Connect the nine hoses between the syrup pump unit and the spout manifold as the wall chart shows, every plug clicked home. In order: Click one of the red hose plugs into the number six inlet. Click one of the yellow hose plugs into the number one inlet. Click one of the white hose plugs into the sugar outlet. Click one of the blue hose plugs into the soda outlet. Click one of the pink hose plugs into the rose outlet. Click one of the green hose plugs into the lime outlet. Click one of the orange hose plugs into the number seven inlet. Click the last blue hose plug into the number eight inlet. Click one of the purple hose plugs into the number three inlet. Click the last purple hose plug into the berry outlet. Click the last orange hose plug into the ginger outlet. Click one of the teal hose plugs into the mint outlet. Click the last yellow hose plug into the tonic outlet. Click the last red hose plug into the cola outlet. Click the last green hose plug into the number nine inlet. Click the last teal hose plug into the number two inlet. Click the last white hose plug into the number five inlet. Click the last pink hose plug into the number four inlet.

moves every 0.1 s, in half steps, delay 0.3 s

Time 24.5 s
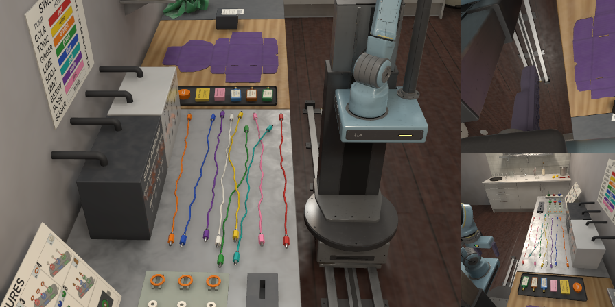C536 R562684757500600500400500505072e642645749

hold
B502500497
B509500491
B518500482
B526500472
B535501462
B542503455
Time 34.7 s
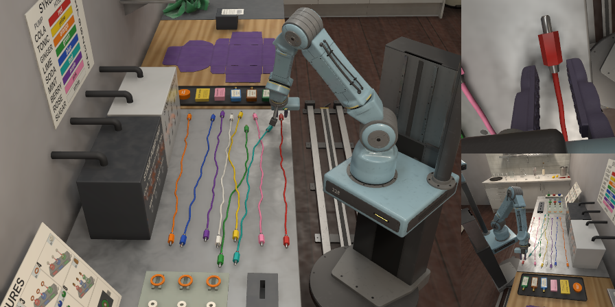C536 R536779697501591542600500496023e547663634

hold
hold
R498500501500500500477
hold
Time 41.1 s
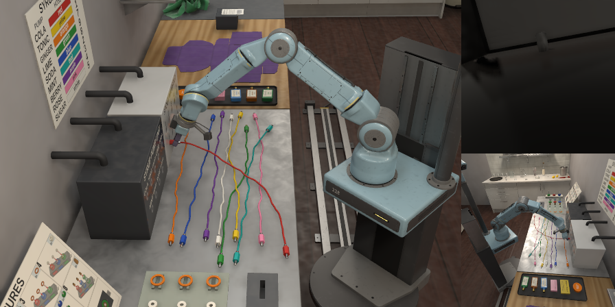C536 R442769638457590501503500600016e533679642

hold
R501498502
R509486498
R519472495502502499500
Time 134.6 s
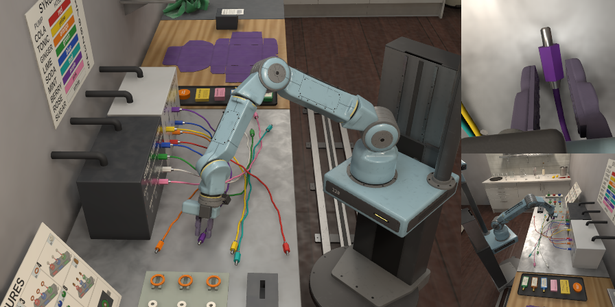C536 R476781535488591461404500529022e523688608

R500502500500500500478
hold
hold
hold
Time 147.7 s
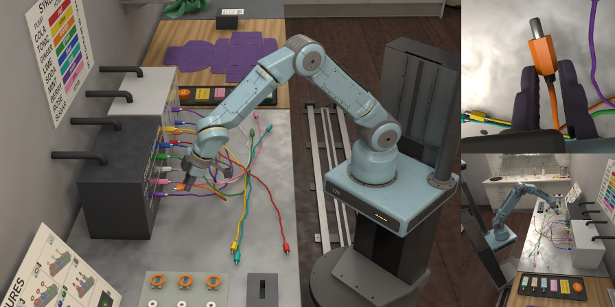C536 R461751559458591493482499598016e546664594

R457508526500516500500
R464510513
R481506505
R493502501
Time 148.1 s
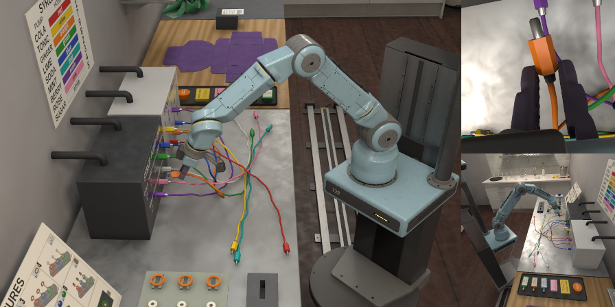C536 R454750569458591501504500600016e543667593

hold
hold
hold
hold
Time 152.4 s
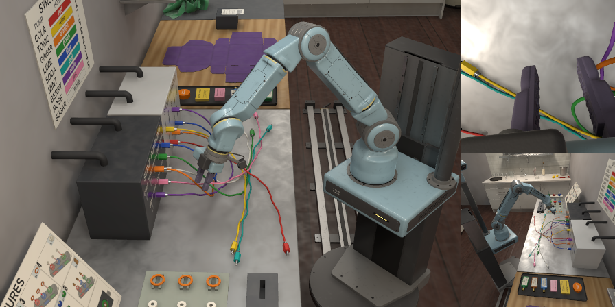C536 R478752550467591473436500576031e549660605

R547524456499462498500
R546524455499462498500
R545524457500462500500e473524508
R545526457500462500500e471526505
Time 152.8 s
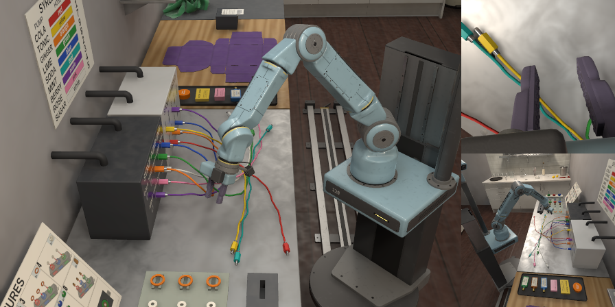C536 R488757541477591465416500554031e545662607

R542528460499462498500
R539532459500464500500
R537534463500468500500
R529538472500478500500
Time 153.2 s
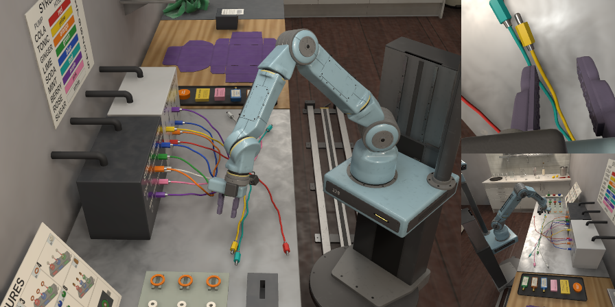C536 R497762533486591460405500532031e539668608

R519538483500488500500
R510522490
R505508496
hold
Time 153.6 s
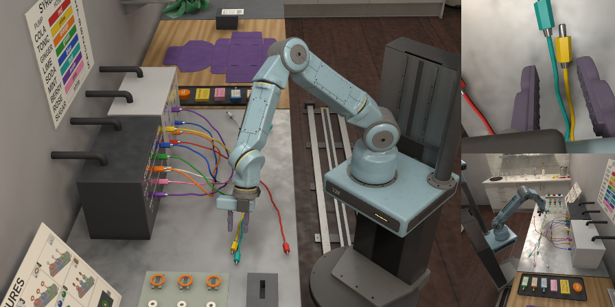C536 R504770526495591458401500512031e535673604

hold
hold
hold
R493510488500500500492
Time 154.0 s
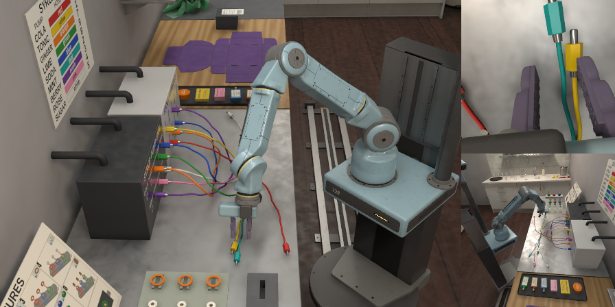C536 R505771525495591458401500511031e534673604

R488520474
R487528467
R491528469
R492528476
R495526484
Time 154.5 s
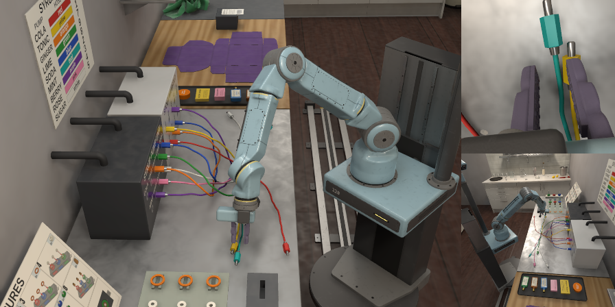C536 R503775520495591458401500511023e532677599

R497522490
R499520493
hold
hold
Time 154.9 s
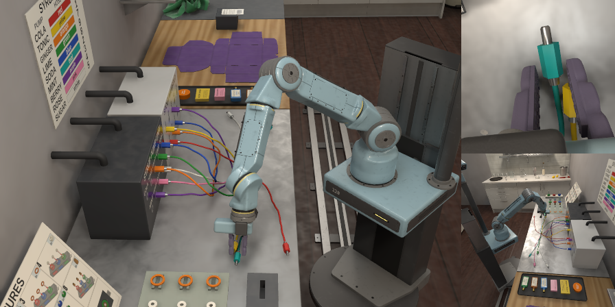C536 R501781516495591458401500511023e530682595

hold
R500502500502500499477
hold
R500502500500500500500
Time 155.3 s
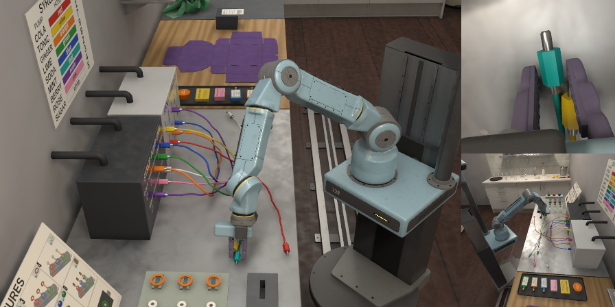C536 R501782516495591458401500511023e529682594

hold
hold
hold
hold
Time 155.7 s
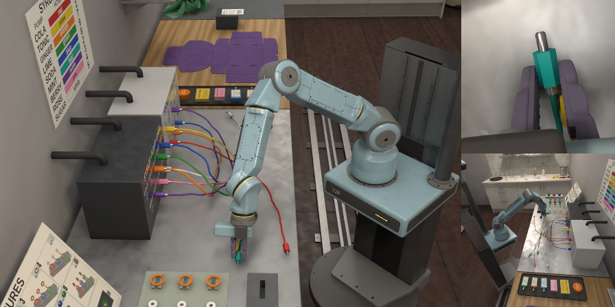C536 R501782516495591458401500511016e529682594

hold
R499478498500504500500
R499456498500508500500
R497442500500518500500
R492446503500528500500
R486450508500534500500
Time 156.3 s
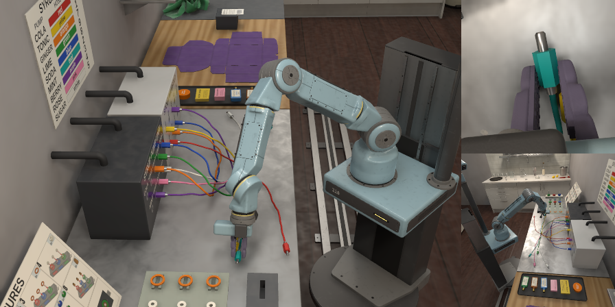C536 R501776516493591459401500515016e531679594

R478456514500536500500
R470466520500536500500
R464476525500536500500
R458488530500536500500
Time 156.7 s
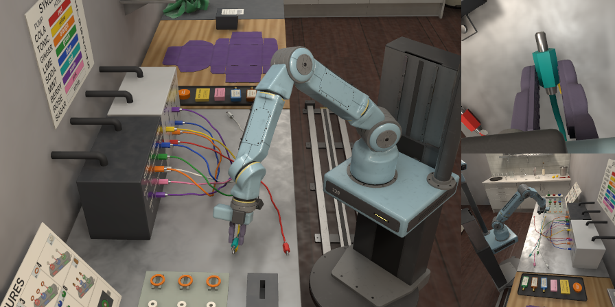C536 R497766518483591461408500540016e540670593

R456496531500536500500
R458500530500538500500
R456502531501538502500
R456504531501536502500
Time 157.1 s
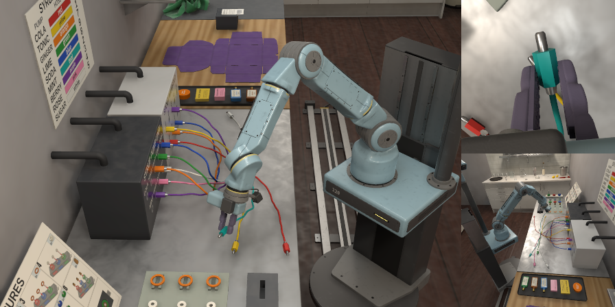C536 R490763524475591466420501561016e544667590

R456506531500536500500
R456506531500538500500
R457504533500538500500
R456504531500536500500
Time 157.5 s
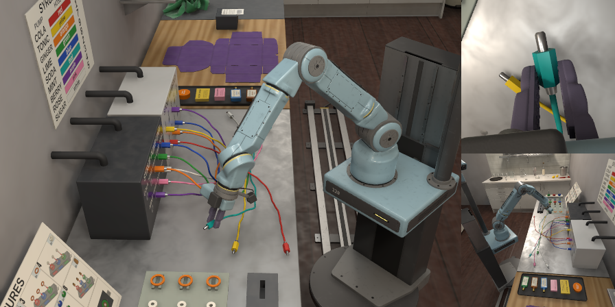C536 R479764532466591476443500582016e546667586

R456504531500536500500
R455506530501536502500
R454508528501536502500
R451510525500536500500
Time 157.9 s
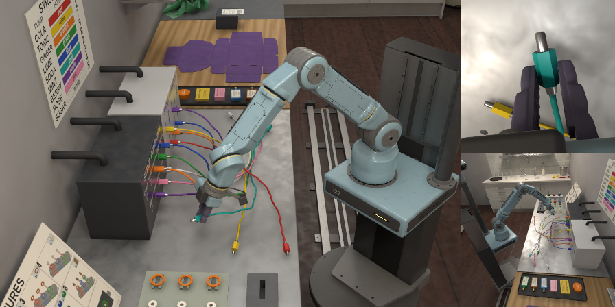C536 R471765538461591485465501594016e545670581

R450510521500536500500
R449512516500532500500
R448514515500526500500
R453514511500516500500
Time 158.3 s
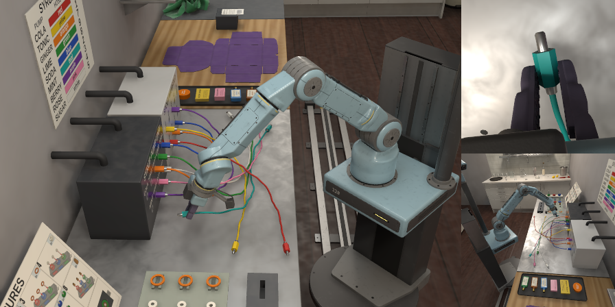C536 R460767543458591496491500600016e543676575

R464510505
R481504502
hold
R500500500
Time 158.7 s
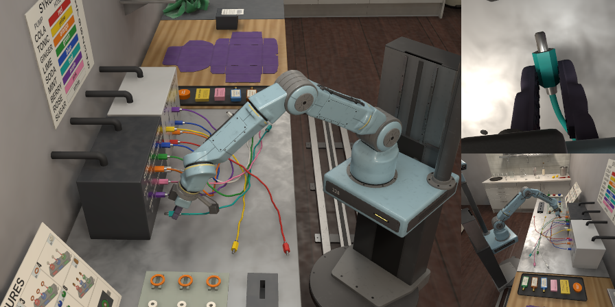C536 R451770545458591502504500600016e537683573

hold
hold
hold
hold
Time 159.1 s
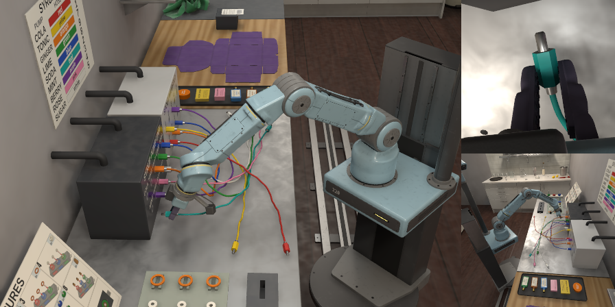C536 R450770546458591501504500600016e537684573

hold
R491498512500502500500
R483496521
R477496526499502498500
R477496520499502498500
R478498514
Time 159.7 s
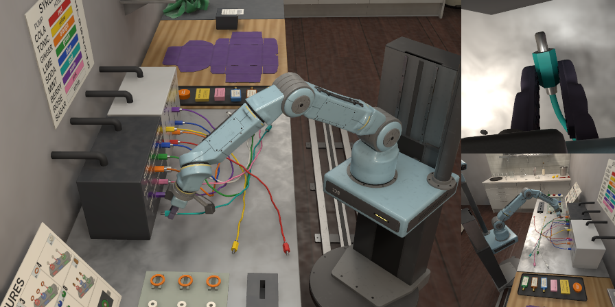C536 R448770548458591502505500600016e536684574

R481498505500502500500
R481498502
R481500502
R481502502
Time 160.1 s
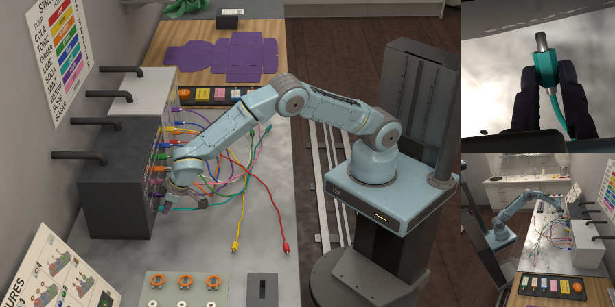C536 R443769551459591502506501600016e533687576

R478500502
R477500503
R477500503
R477500503
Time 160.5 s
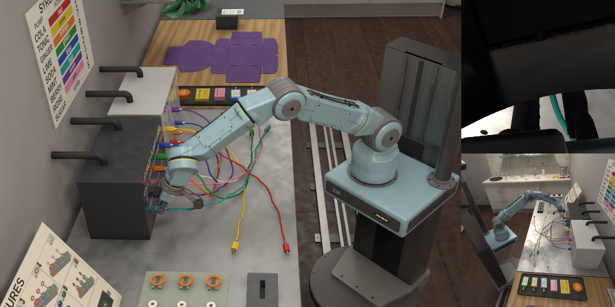C536 R440769551459591502507501600016e530690577

R487500503
R494500502
R500500503
R501500502
